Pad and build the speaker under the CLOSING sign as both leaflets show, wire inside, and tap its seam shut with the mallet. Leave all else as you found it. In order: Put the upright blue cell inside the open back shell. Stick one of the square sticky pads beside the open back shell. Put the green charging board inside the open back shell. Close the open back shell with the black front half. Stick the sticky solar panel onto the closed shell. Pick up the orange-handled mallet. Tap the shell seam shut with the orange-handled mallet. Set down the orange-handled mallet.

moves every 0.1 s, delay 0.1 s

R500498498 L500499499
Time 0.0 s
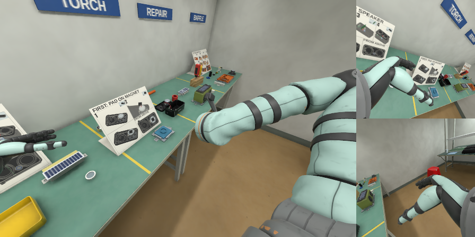C537 R548570352496550586600500505081t513490603i518589604m503590605e592523314 L433561305562527574578471445081t513510603i518411604m503411605e395599222 E464531

E508500
L500498498 E529499
E558497
E590495
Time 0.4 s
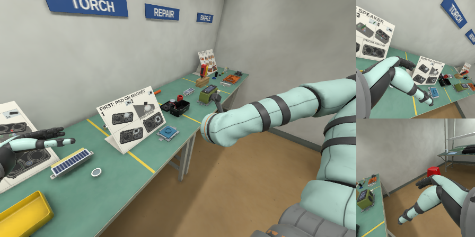C537 R556570348502550586600500498081t513490603i518589604m503590605e598523307 L438561309567527569574471440081t513510603i518411604m503411605e395599229 E468531

E618494
E638493
E650492
E651492
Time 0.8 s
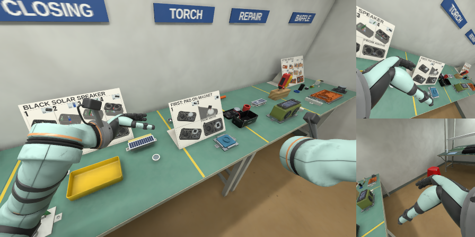C537 R608570305544550574586500449081t513490603i518589604m503590605e624523249 L486561329592527527535471411081t513510603i518411604m503411605e409599280 E498529

E641493
E622494
E595495
E562497
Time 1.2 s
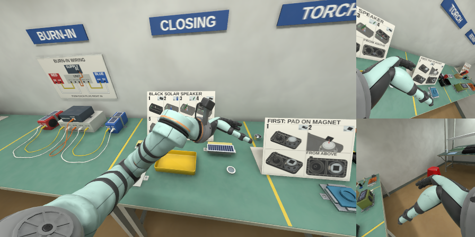C534 R632571230578550536542500409081t513490603i518589604m503590605e613524175 L545562319592527470478471407081t513510603i518411604m503411605e454600322 E533527

hold
hold
hold
hold
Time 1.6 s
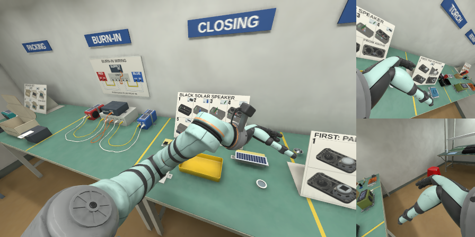C532 R631572209583550523527500404081t513490603i518589604m503590605e603525158 L559562310586527456464471411081t513510603i518411604m503411605e469601328 E542527

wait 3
Rm500499500
Ri498500500m500484499
Ri496500500m500463488
Ri496500500m501453468
Ri497500500m502465463
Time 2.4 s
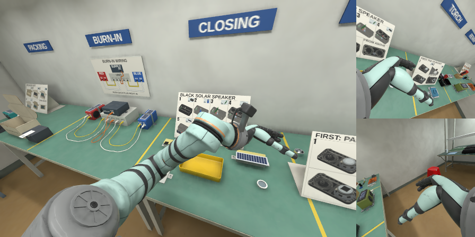C532 R630572209583550523527500404078t513490603i516589604m503571603e603525157 L559562310586527456464471412081t513510603i518411604m503411605e470601329 E542527

Rm501485473
hold
Rm500499494
hold
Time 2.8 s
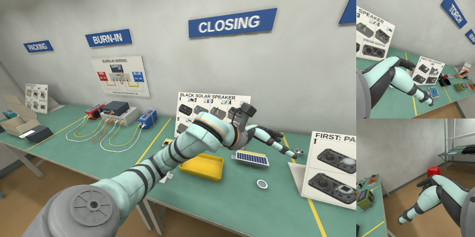C532 R630572209583550523527500404061t513489603i513589604m505537566e603525157 L559562310586527456464471412081t513510603i518411604m503411605e470601329 E542527

hold
Li501500500
Lm501500500
Li502500500m502500500
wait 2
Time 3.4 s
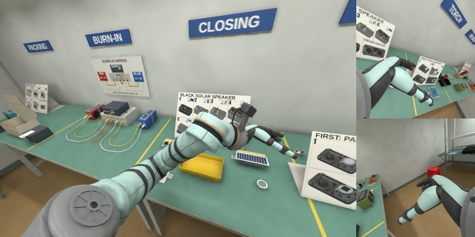C532 R630572209583550523527500404061t513489603i513589604m505536563e603525157 L559562310586527456464471412081t513510603i520411604m505411605e470601329 E542527

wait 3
B501501503
B502504513
B503508525
B505513537
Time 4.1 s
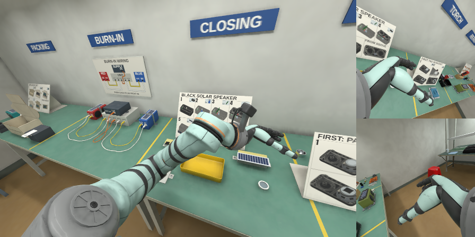C532 R630572209583551523527500404061t513489603i513589604m505536563e603525158 L559562310586527456464471411081t513510603i520411604m505411605e469601329 E542527

B507517547
B508519557
B508522565
B509524570
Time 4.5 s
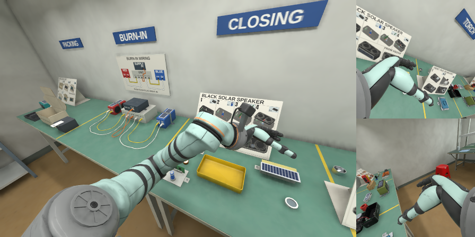C532 R630572209583550523527500404061t513489603i513589604m505536563e603524158 L559562311586527456464470412081t513510603i520411604m505411605e469601329 E542527

B509525573
B509525574
B509525573
B509524570
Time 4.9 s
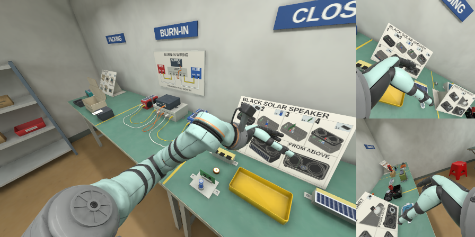C532 R630572209583551523527500404061t513489603i513589604m505536563e603525157 L559562310586527456464471412081t513510603i520411604m505411605e469601328 E542527

B509522565
B508520558
B507517548
B505513538
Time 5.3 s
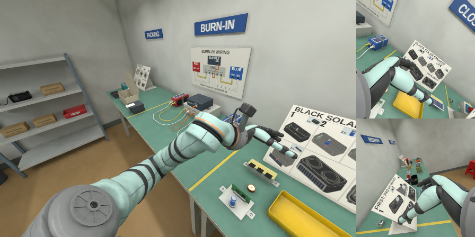C533 R630572209583551523527500404061t513489603i513589604m505536563e603525157 L559562310586527456464470412081t513510603i520411604m505411605e470601328 E542527

B503509527
B502504514
hold
hold
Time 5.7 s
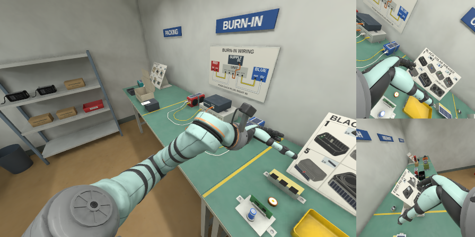C533 R631571209583550523527500404061t513489603i513589604m505536563e604525156 L559562310586526456464470412081t513510603i520411604m505411605e470601328 E542527

hold
hold
hold
E498501
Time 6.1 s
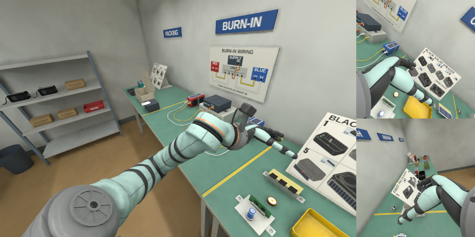C532 R630572209583550523527500404061t513489603i513589604m505536563e603525158 L559562310586527456464471411081t513510603i520411604m505411605e469601329 E542527

E482507
E454518
E421531
E392542
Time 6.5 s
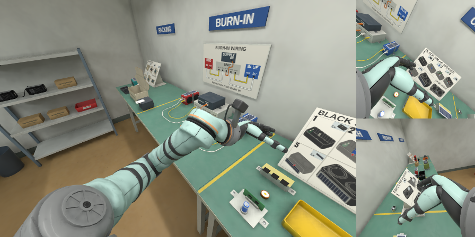C534 R632571219581550529534500406061t513489603i513589604m505536563e608524165 L553561314589527462470471409081t513510603i520411604m505411605e463600326 E538529

E375549
E373550
E387545
E414534
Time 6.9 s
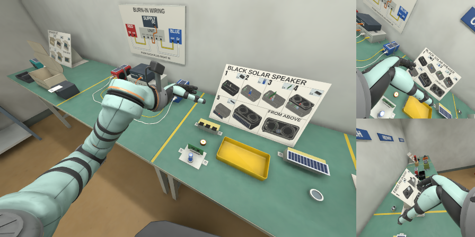C547 R620567285557550565575500434061t513489603i513589604m505536563e625520227 L505557331596527510518471406081t513510603i520411604m505411605e420595298 E509540

E449520
hold
hold
hold
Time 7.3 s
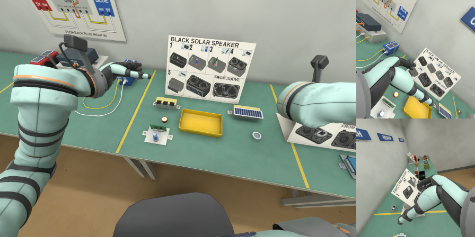C554 R599565319536550578591500458061t513489603i513589604m505536563e621518265 L475555330589527537544471415081t513510603i520411604m505411605e404593274 E492547

hold
hold
hold
R505498499502503502500 L499499499501501501500
R511497500505507504500t500501500i500499500 L499501498502502501500t500499500i500501500m500501500
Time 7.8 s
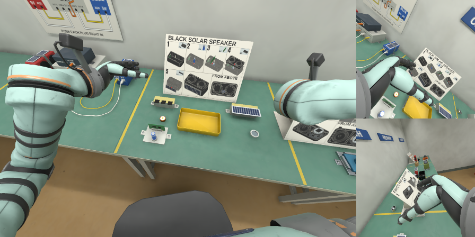C554 R598564320536550579591501458061t513489603i513589604m505536563e621517266 L475555330589527538545471415081t513510603i520411604m505411605e403593273 E492547

R516497500507510505500t500506502i500495502m500500499 L500502498502504502500
R520497500509512506500t500501500i500499500 L500502498502505502500t500498500
R522496501510513507500 L499502498503504502500t500499500m500501500
R522496501510514507500t500499500i500501500 L499502498503504503500i500501501m500502500
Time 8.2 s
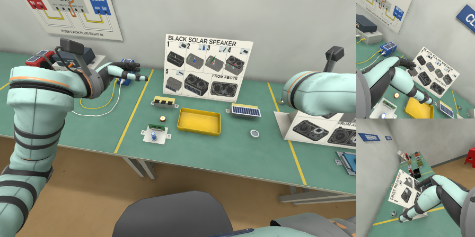C554 R607564321544545578583514445056t513492604i513586605m505536562e624520263 L475556330590528533540475412081t513509603i520412604m505411605e403595271 E492547

R522497501509514507500 L500502498503505503500
R521497501509513507500 L499503499503505502500t500499501
R519497500510513508500t500501500 L499503499503505502500
R518498500510513508500t500502500i500499500 L499503498503505503500i500502500m500501500
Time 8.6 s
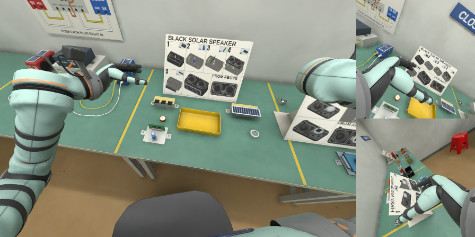C554 R617563322555540573567532433058t513492604i513587605m505536562e627524259 L475558329591531528535480408081t513508604i520413605m505413605e402596269 E492547

R517498500510512508500 L499503498503505503500i500501500
R516498500509512509500i500499500 L499503498503505503500t500498500i500501500m500502500
R516499499509513509500 L499503498503505503500t500499500
R515499499510513508500t500501501i500498501 L499503498504505502500t500499500i500501500m500502500
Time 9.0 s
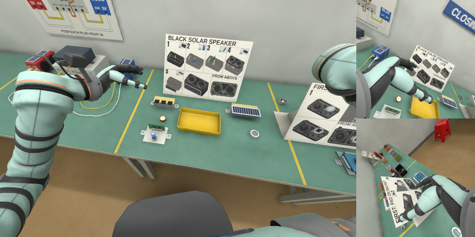C554 R625563323563538567547550427055t513494604i513585605m505536562e629527255 L475560329591534522528486405079t513506604i520415605m505414605e401597267 E492547

R515500499510512509500 L499503498504506502500
R515500499509512509500t500502500 L499503498503506503500t500499500
R514500499509512509500t500502500 L499503498503505503500i500501500m500501500
R513501499509511510500t500502500i500499500 L500503498503506503500t500499500
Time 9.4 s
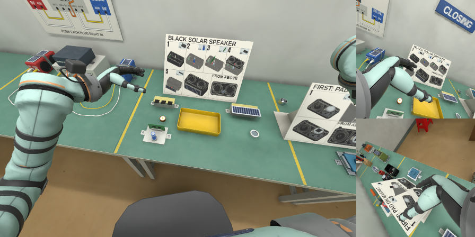C554 R633564323571538560525566429053t513495605i513584606m505536562e630530253 L474562328592537516521492402077t513505604i520416605m505416605e399598265 E492547

R511501498509511510500t500504501i500496501 L500504498504506503500t500492501i500504501m500504500
R511502498509512510500t500516502i500485502m500500498 L499504499504506503500t500498500i500502500m500502500
R510502498509512510500t500502500i500498500m501500500 L499504498503506504500t500490501i500505500m500505500
R509503498508511510500t500512501i500490501m500500499 L499503498504506504500t499501499i500500499m500501500
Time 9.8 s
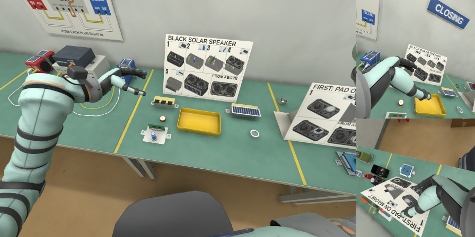C554 R639566322574542552500577436039t513504606i513575607m505536561e632533251 L475565328591541510511499401070t513501605i520419606m505419605e399599263 E492547

R508503498508511511500t500493498i500508498m500500501 L499504498504506503500t500497500i500501500m500503500
R507503498509511511500t500501500i500500499 L499504498504506503500t500502499m500501500
R506504498508511511500t501515499i501484499m500500499 L499504498504507504500t500502500m501500500
R505505498508511512500t500496496i500501495m500500501 L499504498504507504500t500501500i500499500m500501500
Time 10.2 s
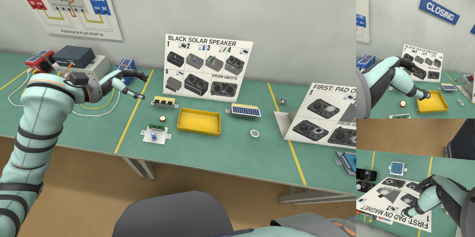C554 R642568322575549545477583449040t513504606i513576606m505536562e633537248 L475567327589545504502505400066t513499605i520421606m505421605e398599262 E492547

R503505498508510512500t500501499i500499500m501500500 L499504498504507504500i500501500
R502505498507510512500t500509499i500492499m500500498 L500504498504507504500t500498500
R500506499507510513500t499494496i499505496m500500501 L500504498504507503500t500495500m500502500e503502500
R499506499507510513500t500500499i500501499m499500500 L499505498504507504500t500484500i500507500m500508499
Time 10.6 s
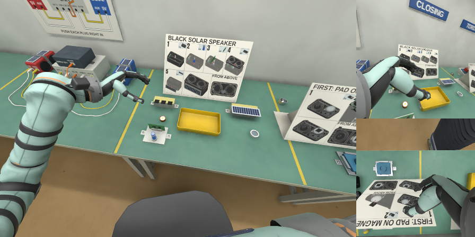C554 R644572322571559539454581464026t513512605i513566605m505536561e634540246 L475570327586551497490511401065t513499605i520421606m505422605e397598262 E492547

R497507499506510513500t501512498i501489498m500500499 L499505498505508504500t500499500i501500500m500501500
R494508500506510513500t500494497i500504495m500500501 L499505498505508504500t500489500i500506500m500507500
R492508500506509514500t500492494 L500505498505508504500t500506500i500500499m500498501
R490507501505509515500i499510494 L500505498505508505500t500503499m500500501
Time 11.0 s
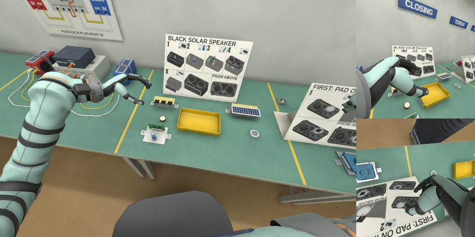C554 R642576322564569534433572480028t513511602i513567601m505536561e634544245 L475573326582557491478517404050t513489605i520426606m505428605e397599262 E492547

R487508502505509515500t500500496i500502499 L500505497505508505500i501500500m500498500
R486508502504508514500t500510499i501489497m500500498 L499505497505508504500i500501501
R491504500502504509500t500500498i500501499m500501500 L499503498503505503500t500501500i500501500
R496500499501501503500t500503499i500498500m500500499
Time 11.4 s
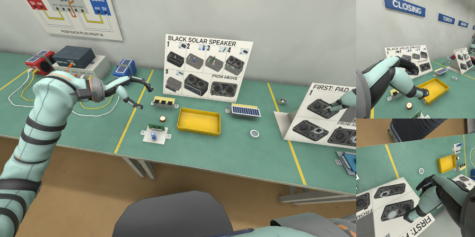C554 R637581323552580531418556493030t513510597i513567597m505536561e635548244 L475576325577563486465522409055t513494604i520426606m505426605e397598262 E492547

Rt500495498i499506500m500500501
hold
hold
hold
